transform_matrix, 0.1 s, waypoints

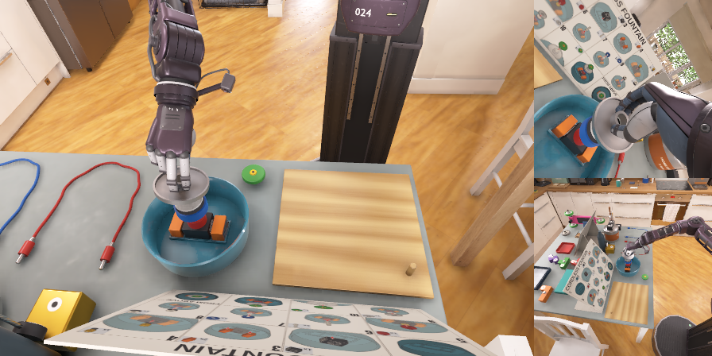R 641 -236 1026, 24 -8 -97, 92 34 20, 21, tips 12 23 104, 20 55 105, 4 57 105, -9 36 47, -18 35 43. Base. Camera 922 28 1433, -60 -25 -76, -32 95 -6
matrix: -0.317 0.918 0.239 0.641 0.935 0.345 -0.083 -0.236 -0.159 0.197 -0.967 1.026; gripper: 0.021; thumb: 0.012 0.023 0.104; index: 0.020 0.055 0.105; middle: 0.004 0.057 0.105; ring: -0.009 0.036 0.047; little: -0.018 0.035 0.043
base: 0.000 0.000 0.000

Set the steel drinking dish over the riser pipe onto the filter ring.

matrix: -0.335 0.939 0.073 0.642 0.941 0.338 -0.033 -0.237 -0.056 0.058 -0.997 1.025; gripper: 0.006; thumb: 0.014 0.048 0.094; index: 0.018 0.042 0.101; middle: 0.004 0.043 0.099; ring: -0.008 0.035 0.048; little: -0.018 0.034 0.043
